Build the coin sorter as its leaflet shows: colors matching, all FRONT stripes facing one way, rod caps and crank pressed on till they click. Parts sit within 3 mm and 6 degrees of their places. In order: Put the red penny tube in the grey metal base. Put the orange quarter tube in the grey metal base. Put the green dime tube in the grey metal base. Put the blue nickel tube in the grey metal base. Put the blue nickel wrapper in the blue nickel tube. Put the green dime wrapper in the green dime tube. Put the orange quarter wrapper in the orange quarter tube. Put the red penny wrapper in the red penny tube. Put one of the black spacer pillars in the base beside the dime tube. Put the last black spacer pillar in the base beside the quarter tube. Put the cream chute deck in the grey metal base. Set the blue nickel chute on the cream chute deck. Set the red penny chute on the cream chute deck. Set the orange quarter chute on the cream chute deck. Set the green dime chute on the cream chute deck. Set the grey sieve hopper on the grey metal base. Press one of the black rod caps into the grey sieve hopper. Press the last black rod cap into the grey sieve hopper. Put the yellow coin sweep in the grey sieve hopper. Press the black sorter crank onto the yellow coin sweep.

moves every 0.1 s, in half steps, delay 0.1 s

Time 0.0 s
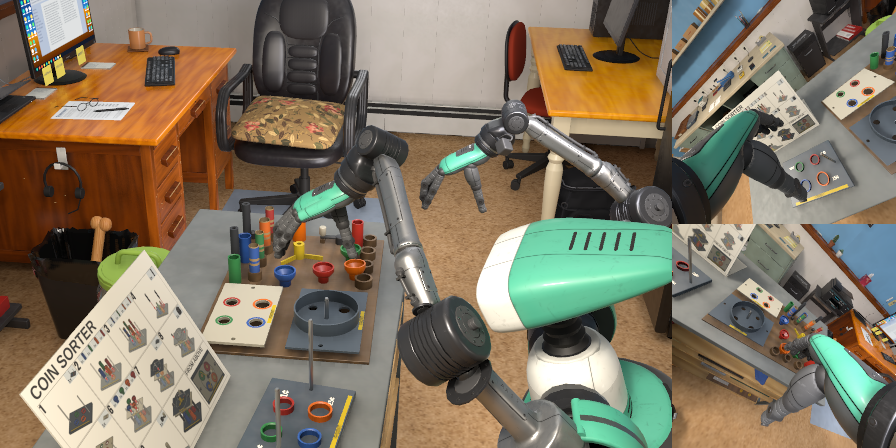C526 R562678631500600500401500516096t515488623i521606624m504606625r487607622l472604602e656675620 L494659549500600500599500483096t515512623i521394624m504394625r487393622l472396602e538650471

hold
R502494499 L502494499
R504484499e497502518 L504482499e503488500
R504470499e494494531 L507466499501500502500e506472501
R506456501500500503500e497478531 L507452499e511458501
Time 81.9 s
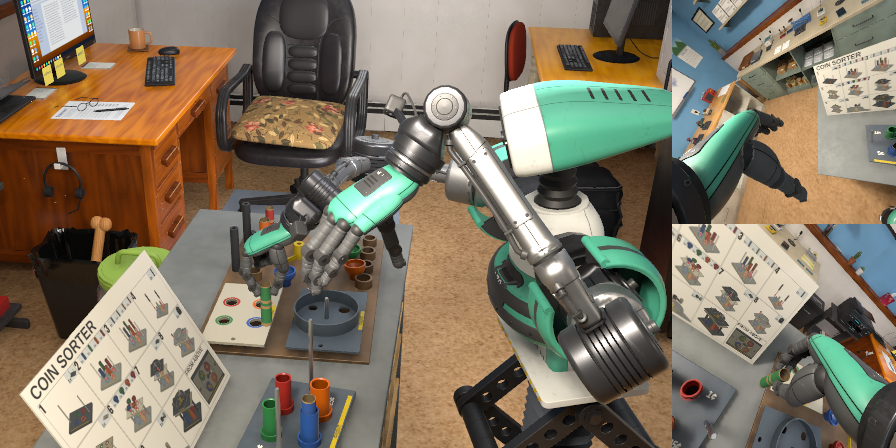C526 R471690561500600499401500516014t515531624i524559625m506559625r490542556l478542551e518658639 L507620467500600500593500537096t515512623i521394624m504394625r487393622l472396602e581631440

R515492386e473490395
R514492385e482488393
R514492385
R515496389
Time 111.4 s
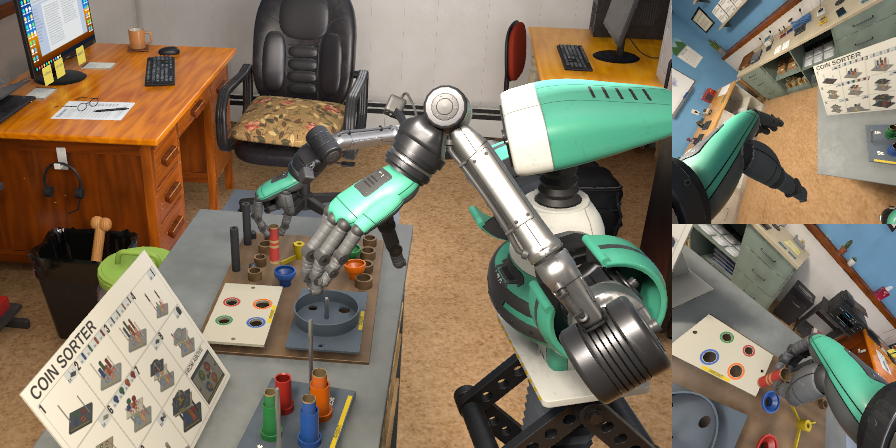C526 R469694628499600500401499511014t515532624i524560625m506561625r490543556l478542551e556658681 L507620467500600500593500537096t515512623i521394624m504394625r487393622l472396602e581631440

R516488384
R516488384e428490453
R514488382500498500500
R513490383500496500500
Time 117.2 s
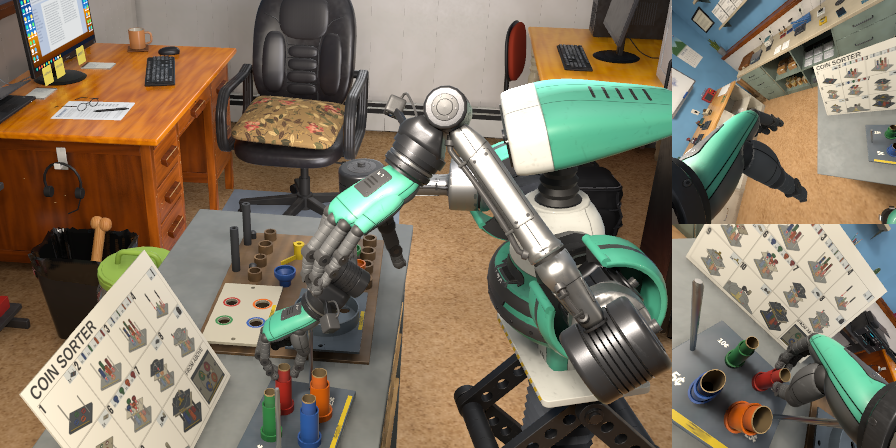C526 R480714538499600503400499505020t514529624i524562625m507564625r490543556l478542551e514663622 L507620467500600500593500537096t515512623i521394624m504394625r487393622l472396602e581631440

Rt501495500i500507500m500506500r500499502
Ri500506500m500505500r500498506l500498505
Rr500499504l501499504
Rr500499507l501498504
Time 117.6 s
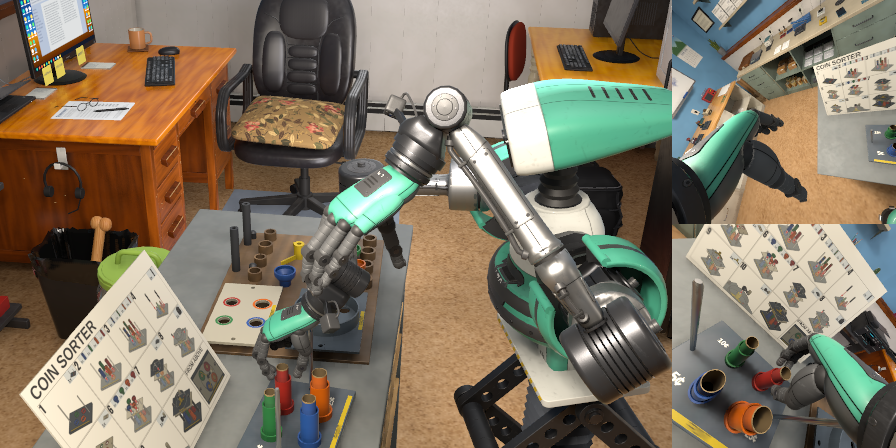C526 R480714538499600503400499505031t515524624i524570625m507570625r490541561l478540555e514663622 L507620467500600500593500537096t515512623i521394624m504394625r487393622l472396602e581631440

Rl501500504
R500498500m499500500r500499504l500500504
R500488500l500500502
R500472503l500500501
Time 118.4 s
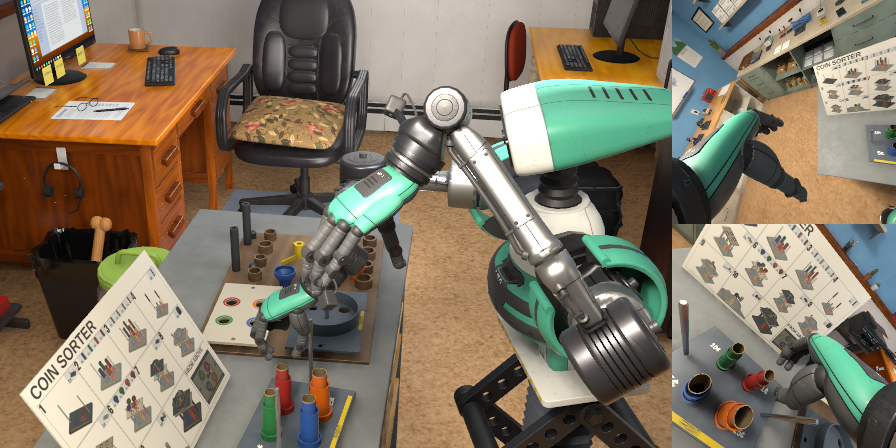C526 R479704544499600503400499505032t515524624i524570625m506570625r490540566l479539559e515659628 L507621467500600500593500537096t515512623i521394624m504394625r487393622l472396602e581631440

R476484610e527494599
R477490614e536498600
R478492611499500498500e543500597
R478492611e549500592
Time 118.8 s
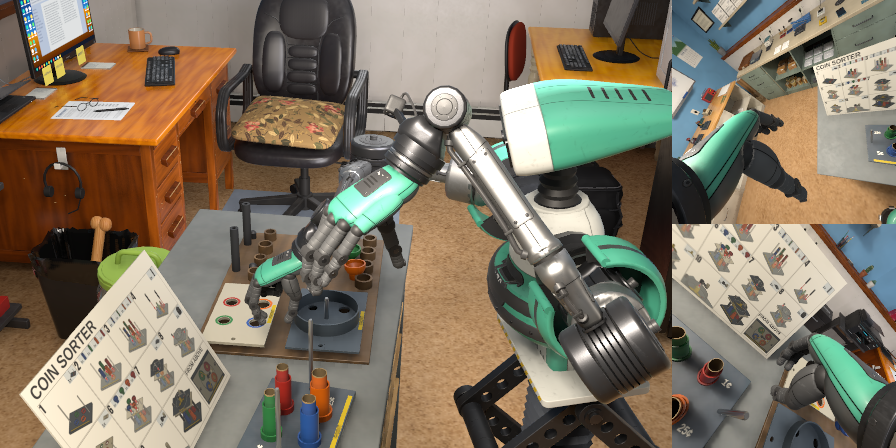C526 R475702565499600502400499505032t515524624i524570625m506570625r490540566l479539559e520658643 L507620467500600500593500537096t515512623i521394624m504394625r487393622l472396602e581631440

R478492611e554500585
R478494611500502500500e558500580
R478492611e559500568
R478494611500500500500e561502561
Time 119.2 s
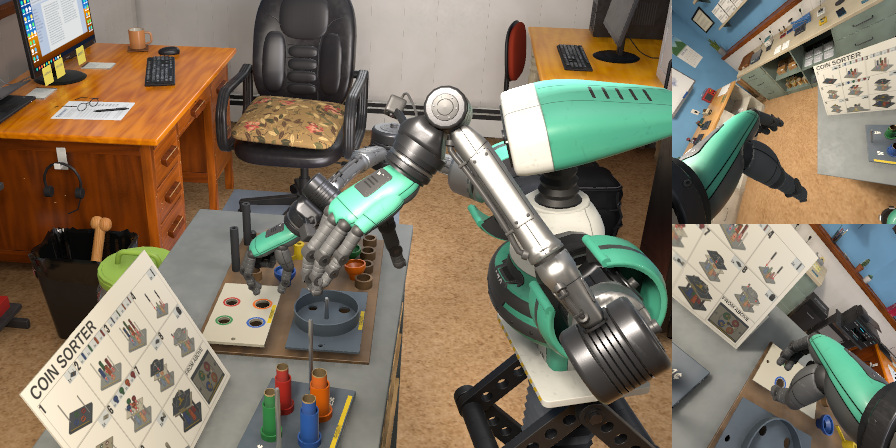C526 R469700591500600502400500505032t515524624i524570625m506570625r490540566l479539559e534658665 L507621467500600500593500537096t515512623i521394624m504394625r487393622l472396602e581631440

R476492613e563498557
R478496611499500498500
R478494611
R476492613
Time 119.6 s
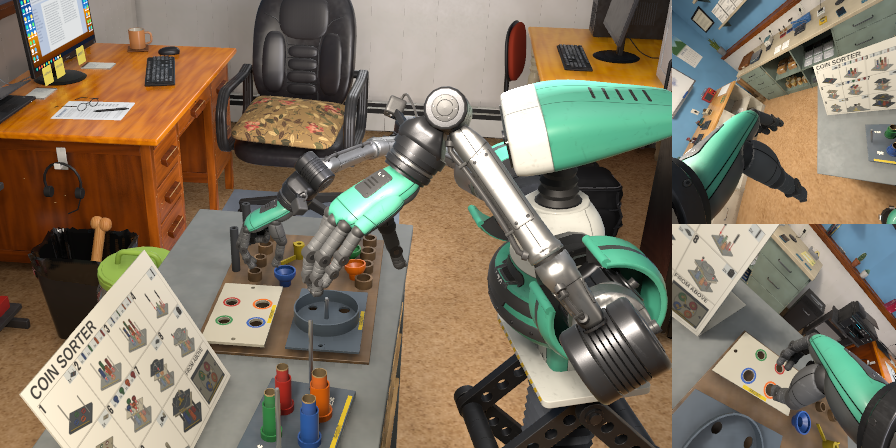C526 R464699614500600501400500505032t515524624i524570625m506570625r490540566l479539559e547658676 L507620467500600500593500537096t515512623i521394624m504394625r487393622l472396602e581631440

R478496611498500501500
R478496611
R478494611
R478496611500502500500
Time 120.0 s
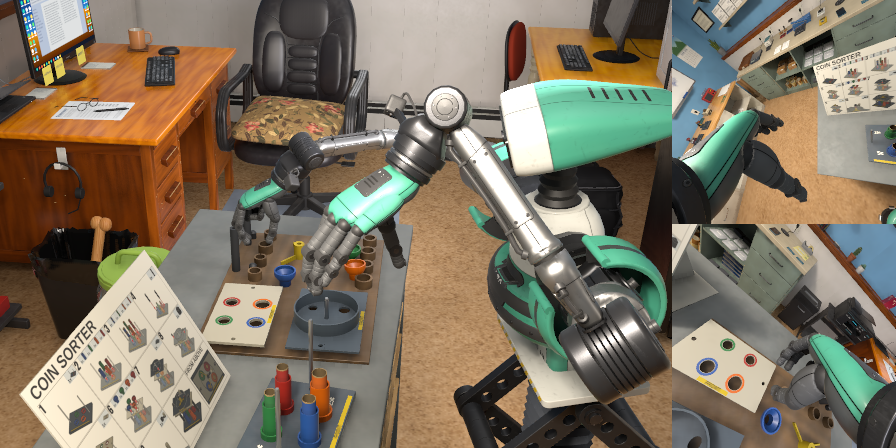C526 R459698634500600500400500505032t515524624i524570625m506570625r490540566l479539559e554659680 L508620467500600500593500537096t515512623i521394624m504394625r487393622l472396602e581631440

R478498611
R478496611
R478496611500500500500
R478498611e504494502
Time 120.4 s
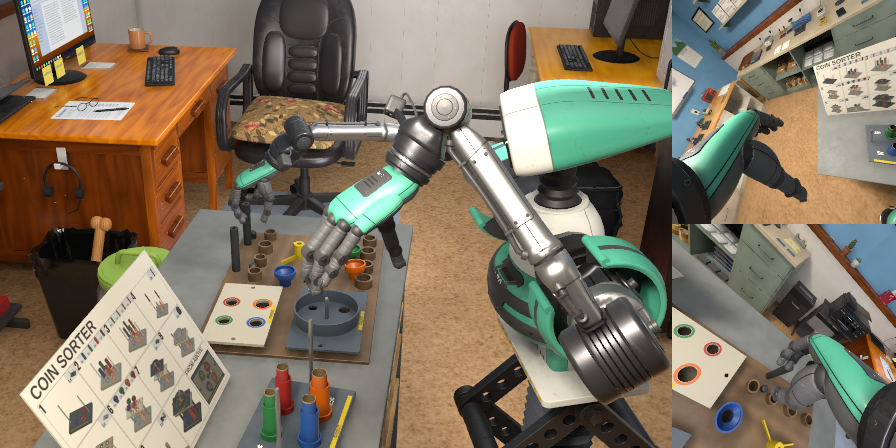C526 R453697661501600500400501505032t515524624i524570625m506570625r490540566l479539559e559659682 L507620467500600500593500537096t515512623i521394624m504394625r487393622l472396602e581631440

R478498611e493490498
R478496611e486498493
R478498611498500501500e476504489
R478504606e465500485
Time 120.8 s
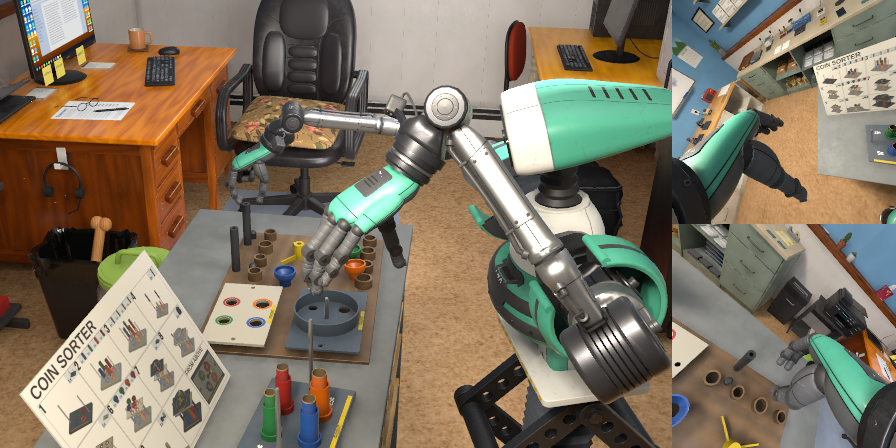C526 R449697681501600500400501505032t515524624i524570625m506570625r490540566l479539559e558658682 L508620467500600500593500537096t515512623i521394624m504394625r487393622l472396602e581631440

R481516588
R488532564
R495534535
R497528513
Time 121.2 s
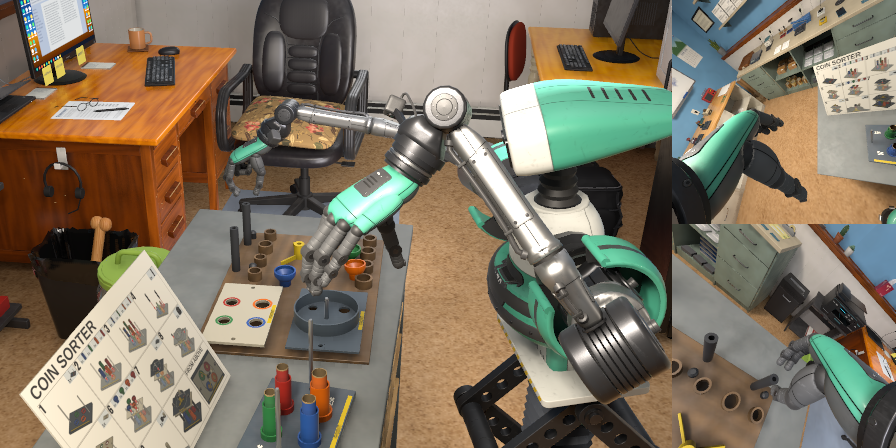C526 R445701698501600498400501505032t515524624i524570625m506570625r490540566l479539559e551659678 L507620467500600500593500537096t515512623i521394624m504394625r487393622l472396602e581631440

R498516501
hold
R502502499
hold
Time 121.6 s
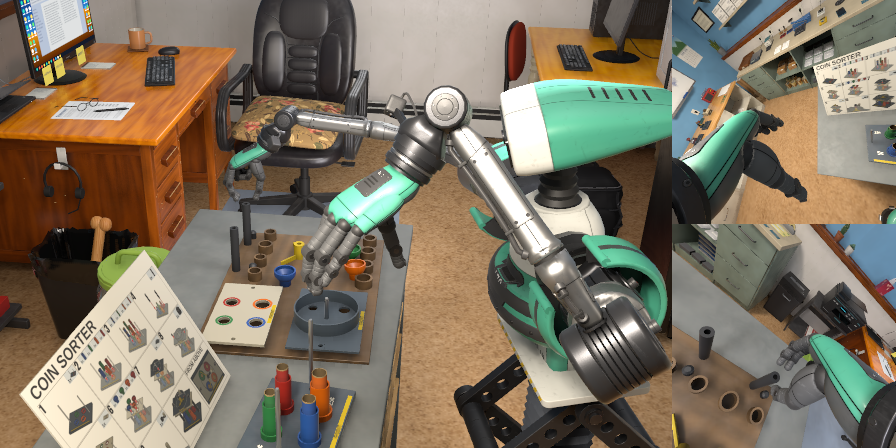C526 R445704698500600499400500505032t515524624i524570625m506570625r490540566l479539559e550660678 L507620467500600500593500537096t515512623i521394624m504394625r487393622l472396602e581631440

hold
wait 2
R500514500
R500528500503502500500
R500536500
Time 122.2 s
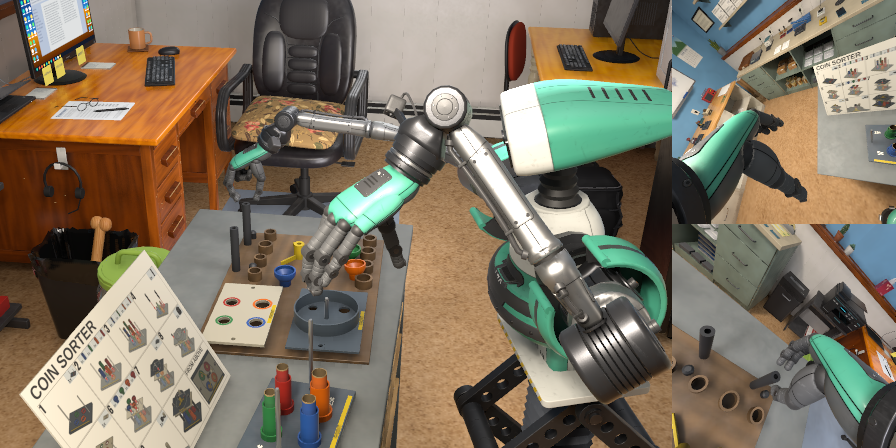C526 R445706698500600499400500505032t515524624i524570625m506570625r490540566l479539559e551660678 L507620467500600500593500537096t515512623i521394624m504394625r487393622l472396602e581631440

R500532500
R500520500
hold
hold
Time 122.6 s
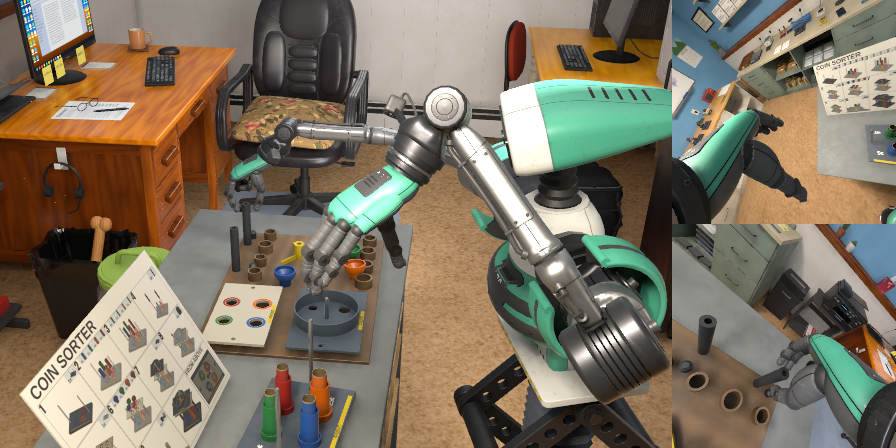C526 R445712698500600500400500506032t515524624i524570625m506570625r490540566l479539559e551662678 L507620467500600500593500537096t515512623i521394624m504394625r487393622l472396602e581631440

hold
Rt500505500i500495500m500495500
hold
Rt500505500i500495500m500495500
Rt500505500i500495500m500495500
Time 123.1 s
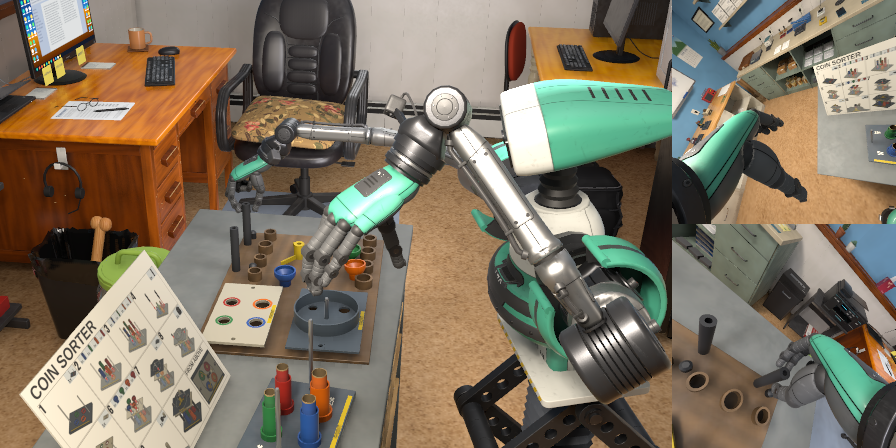C526 R445712698500600500400500506022t515528624i524565625m506565625r490540566l479539559e551662678 L507620467500600500593500537096t515512623i521394624m504394625r487393622l472396602e581631440

Rt500504500i500495500m500495500
Rt500504500i500495500m500495500
Rt500505500i499494500m500495500
Rt500501500i499499500m500499500
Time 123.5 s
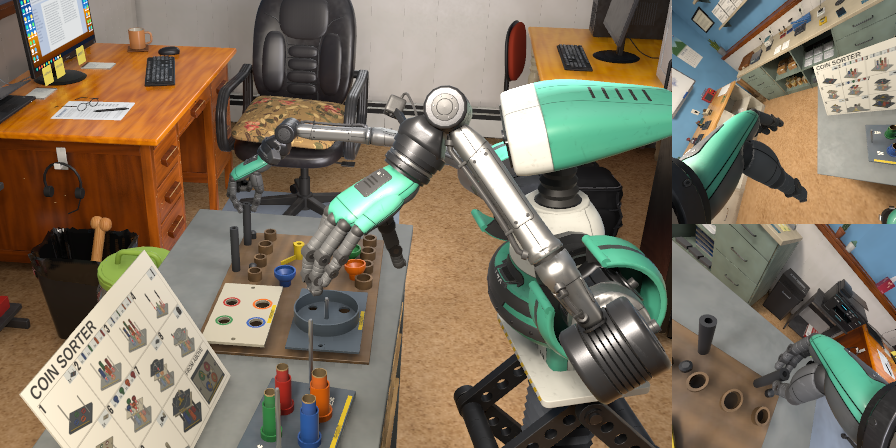C526 R445712698500600500400500506015t515531625i524561626m506561626r490540566l479539559e551662678 L507620467500600500593500537096t515512623i521394624m504394625r487393622l472396602e581631440

Rt500507498i499497499m500498499
Rt501512496i499495498m500496498r500500497l500500498
Rt502516494i499493497m500494496l501500497
Rt502514495r500500497
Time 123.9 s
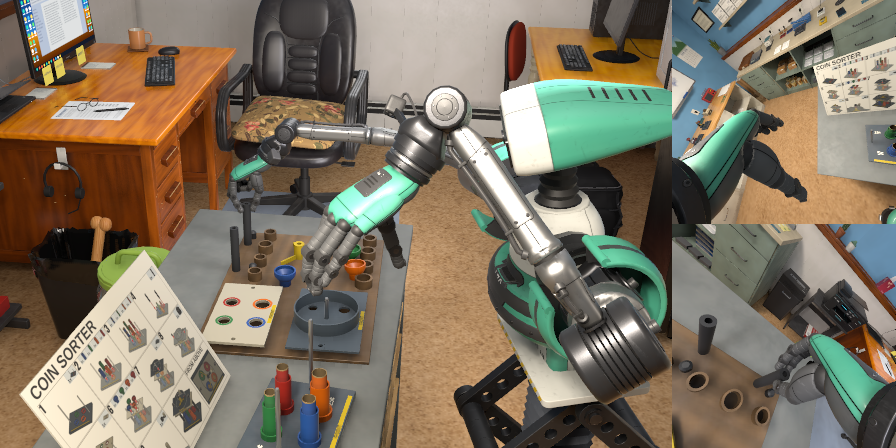C526 R445712698500600500400500506012t515533624i524560626m506560625r490540563l479539558e551662678 L507620467500600500593500537096t515512623i521394624m504394625r487393622l472396602e581631440

R502492499t501515496i499491497m500492497r500500497l501501497
R502480499t501514496r500500497
R500464500r500500497l500500498
R500446500t501513496i498493498m499494498r500500497l500500498
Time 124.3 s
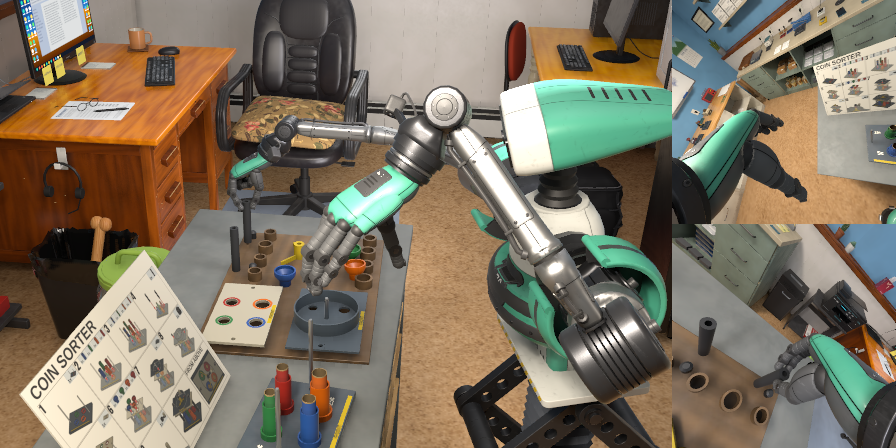C526 R445708698500600500400500506012t515533624i525560625m507559625r491540560l479540555e551661678 L507620467500600500593500537096t515512623i521394624m504394625r487393622l472396602e581631440

R501430492500498500500t501511497i498494498m499495498l500500498
R504416476r500501498l500501498
R509418451500496500500l500501498
R513428425i499493498r499501499
